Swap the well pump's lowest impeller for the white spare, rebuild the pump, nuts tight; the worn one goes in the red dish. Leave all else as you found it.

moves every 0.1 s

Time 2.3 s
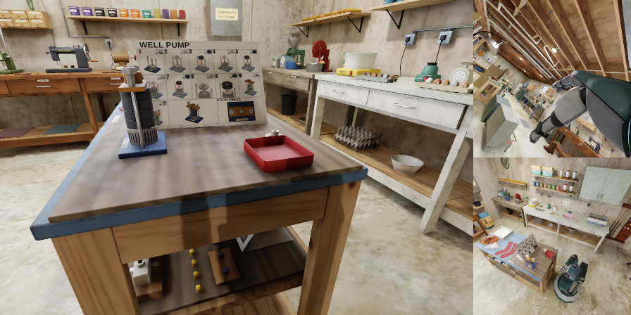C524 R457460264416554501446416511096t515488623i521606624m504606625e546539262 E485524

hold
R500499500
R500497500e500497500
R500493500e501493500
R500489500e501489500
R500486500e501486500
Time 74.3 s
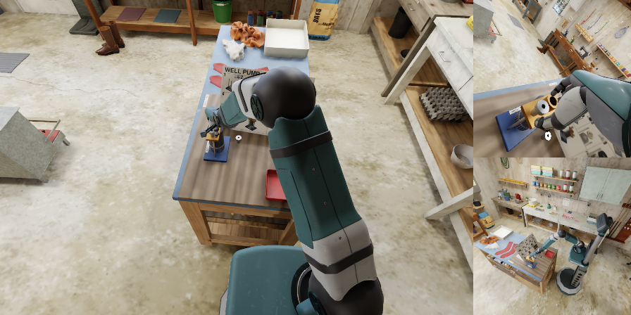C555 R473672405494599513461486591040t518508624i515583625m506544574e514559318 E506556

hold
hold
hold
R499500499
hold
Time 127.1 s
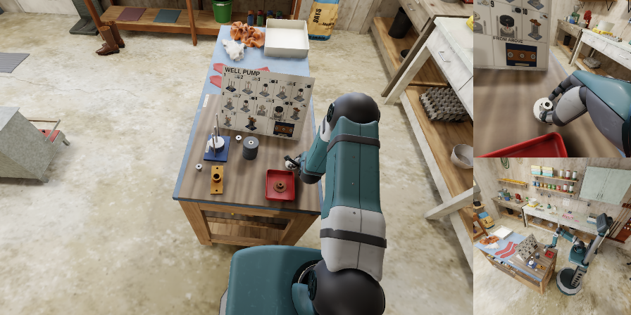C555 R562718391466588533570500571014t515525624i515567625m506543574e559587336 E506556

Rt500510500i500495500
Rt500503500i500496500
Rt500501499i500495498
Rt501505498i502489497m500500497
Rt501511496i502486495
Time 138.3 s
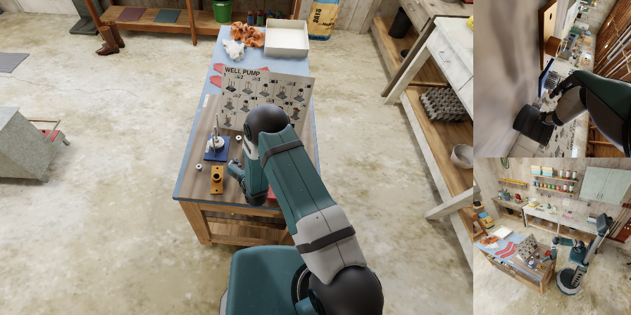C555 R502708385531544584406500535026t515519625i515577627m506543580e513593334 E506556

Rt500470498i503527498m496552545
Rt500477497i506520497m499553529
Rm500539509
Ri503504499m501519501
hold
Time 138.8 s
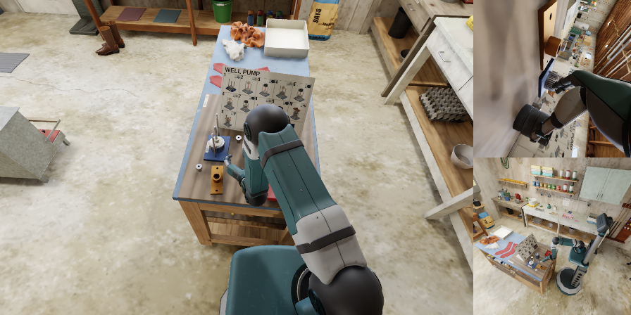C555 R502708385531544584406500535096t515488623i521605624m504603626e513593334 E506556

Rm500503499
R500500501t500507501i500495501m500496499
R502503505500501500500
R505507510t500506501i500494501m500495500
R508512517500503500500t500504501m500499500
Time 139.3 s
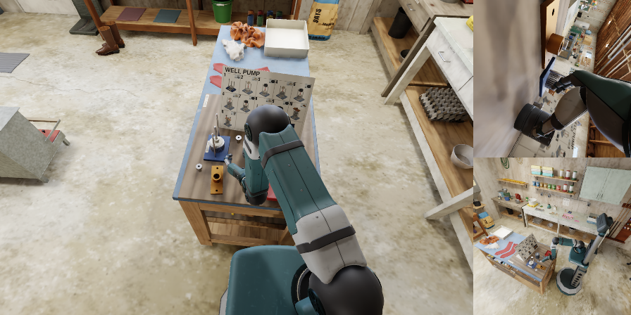C555 R503709387532544584407500536091t515495624i521600625m504601625e514594335 E506556

R511515522500504500500t500501500m500497500
R512517525500504500500
R512517525500504500500t500499500
R511514522500503500500
R510511519500503500500
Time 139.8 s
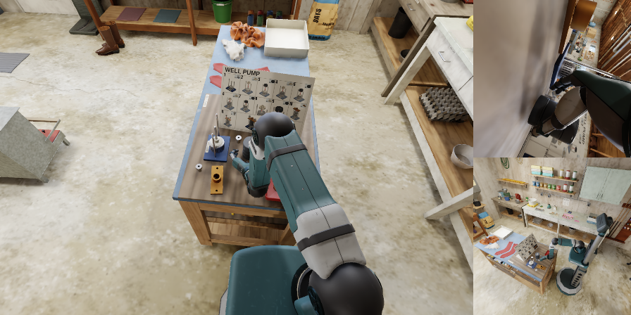C555 R509718399537544582409500542089t515495624i521599626m504599625e519603338 E506556

R508508516500502500500
R506505513500502500500
R504503509
R503502506
R501501503
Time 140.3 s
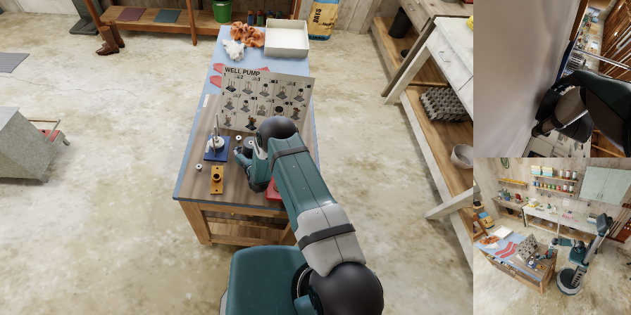C555 R512720405540544580410500544089t515495624i521599626m504599625e521606339 E506556

hold
R500500500
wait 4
Rt500512500i500489500m500488500
Rm500487500
Ri500490499m500488500
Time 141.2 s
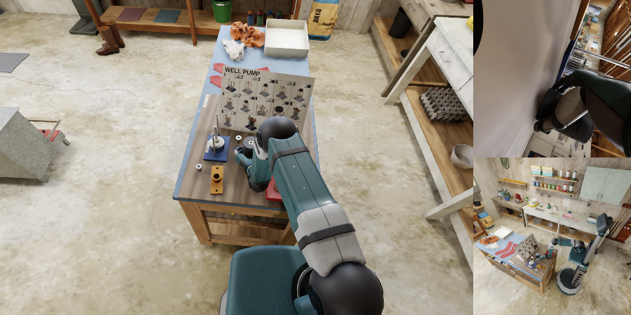C555 R512720405540544580410500545068t515505625i521589626m504588625e521606339 E506556

Rt500509499i500490499
Rt500499500i500495500m500500501
Rt500504500i500497500m500498500
Rt500514500i500491501m500495500
Rt501526498i500485500m500491499
Rt501528497i500483499m500491499
Ri500482498m501490498
Ri500482498
Rt501527496
hold
R500498500
R500493500
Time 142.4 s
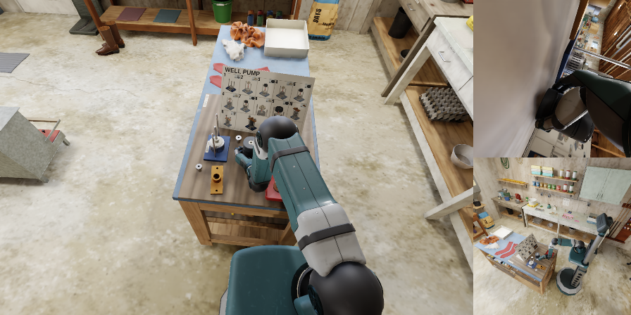C555 R512720405540544580410500545062t516508625i522586626m504584625e521606338 E506556

R499484500
R496473501
R492466502500499500500
R487461503500498500500
R484459503500497500500
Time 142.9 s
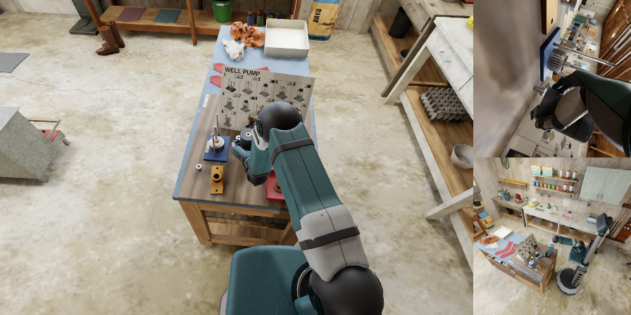C555 R508705406538544581409500542062t516508624i522586626m504584625e520593336 E506556

R483458504500497500500
R483458504500497500500
R483458504500497500500
R482458503500497500500
R482458504500497500500
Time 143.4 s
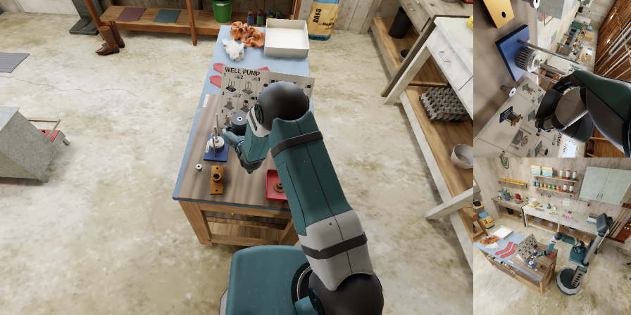C555 R499683408533544583407500537062t516508624i522586626m504584625e518574329 E506556

R480461504500497500500
R477466505500496500500
R472474505500496500500
R467482507500495500500
R462490508501494500500
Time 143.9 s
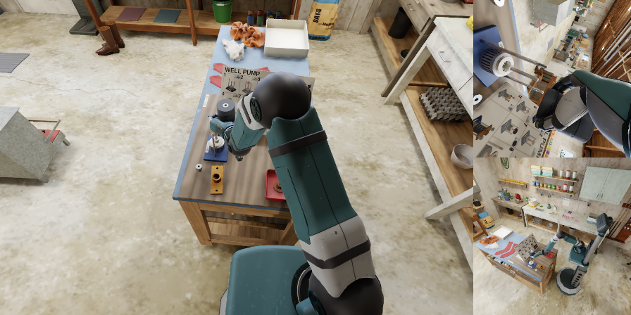C555 R485669412527544585405500530062t516508624i522586626m504584625e515564322 E506556

R460496508500494500500t502527496i498482498m500492499
R467502505500495500500
R480507502
R492508500
R497504500
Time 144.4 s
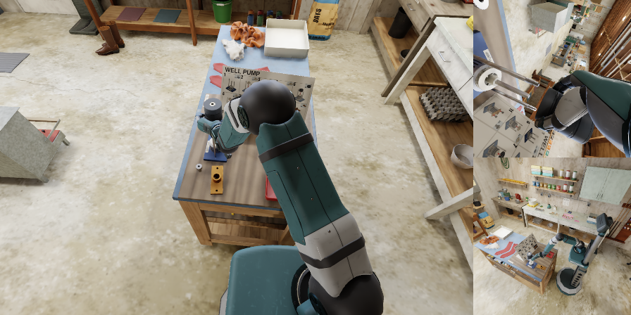C555 R473672414522544587403500525062t517508624i521586625m504584625e509568323 E506556

R499501499
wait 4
R500499499500500500500
Rt500527496
R500499500
hold
R501500500
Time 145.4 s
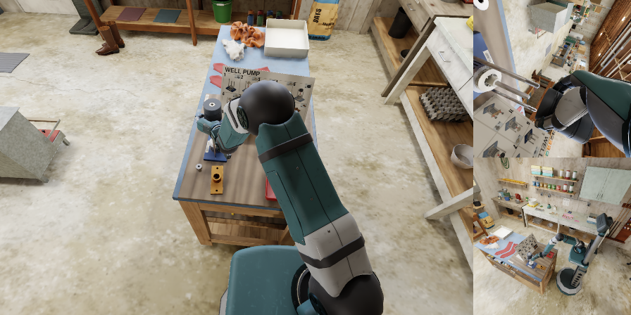C555 R473672414522544587403500525062t517508624i521586625m504585625e509569323 E506556

R502502500499500499500
R503507501499500498500
R502514501
R501521500t499527496
R500523500
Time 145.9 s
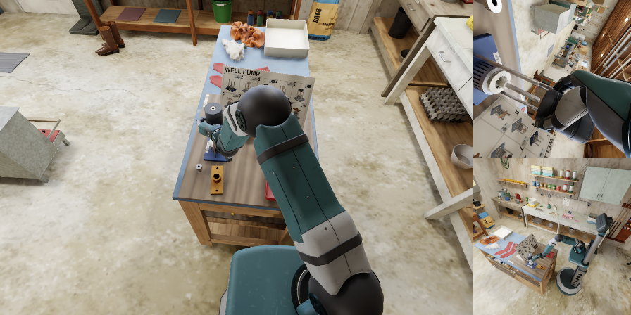C555 R474679414523545586403502525062t516508624i521586625m504585625e509573325 E506556

R500522499
R500520499
R500516499
R500511500
R500506500
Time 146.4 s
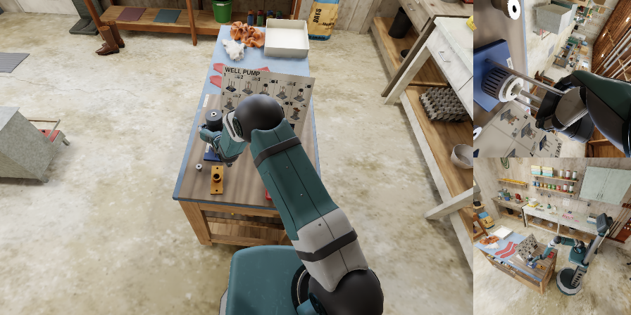C555 R474687414523545586403502525062t515508624i521586625m504585625e507580328 E506556

hold
hold
hold
hold
hold
R500500501
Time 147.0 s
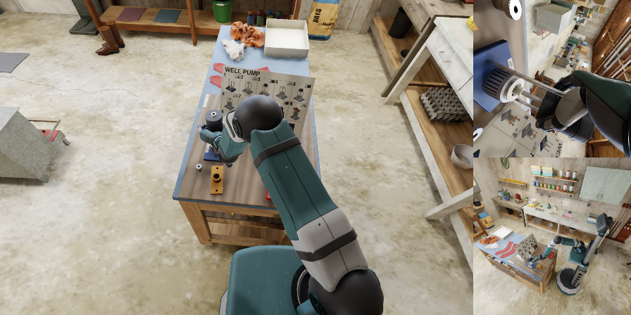C555 R474688414523545586403502525062t515508624i521586625m504585625e507581328 E506556

hold
R500499501
R499499500
R498499498
R499500497
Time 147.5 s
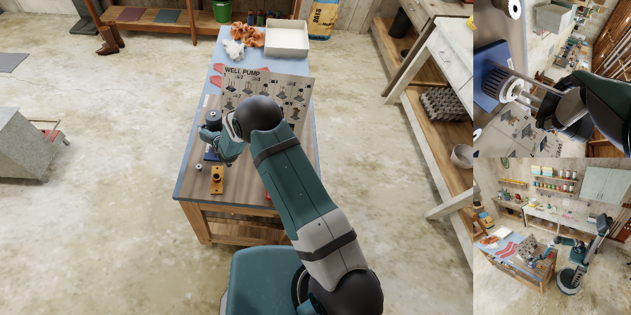C555 R473688415523545586403502525062t515508624i521586625m504585625e507581328 E506556

R501499497
R502499498
R503499499
R503499500
R502499501
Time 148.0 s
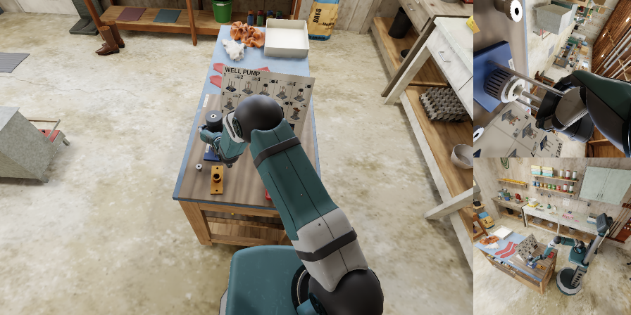C555 R474688414523545586403502525062t515508624i521586625m504585625e507581328 E506556

R501499502
R500499503
R499499502
hold
R499500498
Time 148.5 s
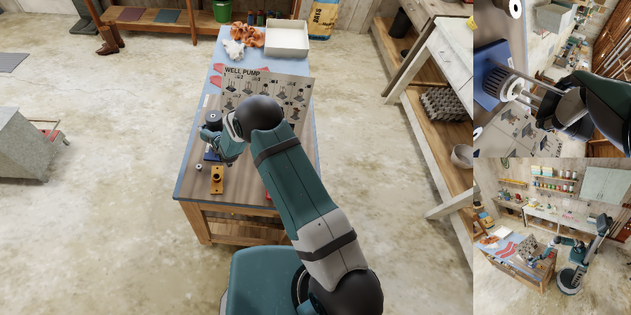C555 R474688415523545586403502525062t515508624i521586625m504585625e507581328 E506556

hold
Rt502527497
hold
hold
R500499499
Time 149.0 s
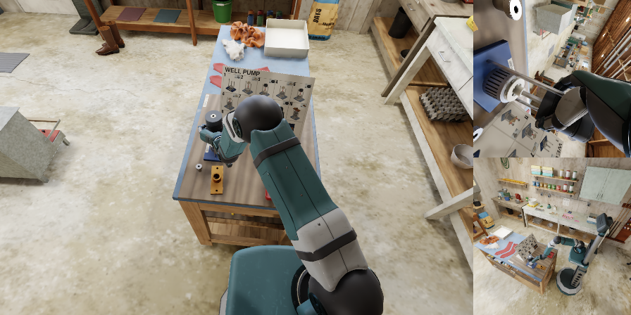C555 R474688414523545586403502525062t516508625i521586625m504585625e507581328 E506556

hold
hold
hold
R500503500
R501506500
R501511500
